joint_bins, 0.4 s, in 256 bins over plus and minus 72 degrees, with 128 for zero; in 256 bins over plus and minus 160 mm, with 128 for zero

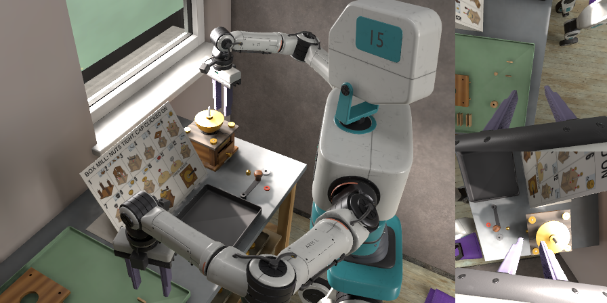R joints 92 54 -76 92 -88 105 -17, 485 -314 237, -1 1 -100, 82 -57 -1, 39. L joints 123 62 -121 91 -75 89 -67, 470 400 227, 0 0 -100, -100 3 0, 64. Torso joints 380. Base. Camera 137 1009 1215, 18 -74 -65, -97 -24 0

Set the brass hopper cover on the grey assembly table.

129 118 126 99 122 127 84 79 128 128 128 128 128 128 128 127 128 128 128 128
